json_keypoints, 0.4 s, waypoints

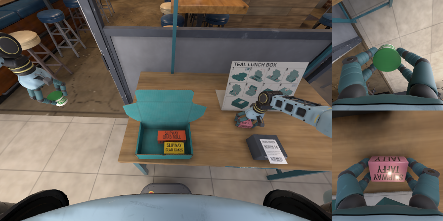R 488 -472 801, -1 -1 -100, 11 99 -1, 73, tips 19 -43 131, 19 46 131, -19 45 131, -19 -43 131. L 479 481 1040, 0 0 -100, -93 38 0, 38, tips 18 25 131, 19 -28 131, -19 -28 131, -19 26 131. Base. Head 0 54. Camera 127 0 1431, 58 0 -81, 0 -100 0
{"right": {"points": [488.4, -471.6, 920.5, 482.4, -518.5, 800.8, 493.0, -426.0, 800.3], "thumb": [18.6, -43.3, 131.1], "index": [18.6, 46.0, 131.2], "middle": [-18.6, 45.2, 130.9], "ring": [-18.6, -43.4, 130.8]}, "left": {"points": [478.9, 480.6, 1160.3, 452.3, 491.8, 1040.3, 505.8, 469.9, 1040.3], "thumb": [18.4, 25.5, 130.6], "index": [18.6, -28.4, 130.8], "middle": [-18.6, -28.1, 130.7], "ring": [-18.6, 25.8, 130.9]}, "base": [0.0, 0.0, 0.000], "head": [0.000, 0.948]}

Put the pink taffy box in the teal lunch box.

{"right": {"points": [488.4, -471.6, 920.7, 483.5, -509.2, 800.9, 492.0, -435.3, 800.5], "thumb": [18.6, -32.2, 130.1], "index": [18.6, 30.8, 130.2], "middle": [-18.6, 28.0, 130.0], "ring": [-18.6, -27.7, 130.8]}, "left": {"points": [478.9, 480.6, 1160.5, 459.3, 488.9, 1040.5, 499.0, 472.7, 1040.5], "thumb": [18.7, 16.6, 128.5], "index": [19.6, -15.6, 127.4], "middle": [-17.6, -14.1, 127.1], "ring": [-17.6, 12.1, 127.1]}}
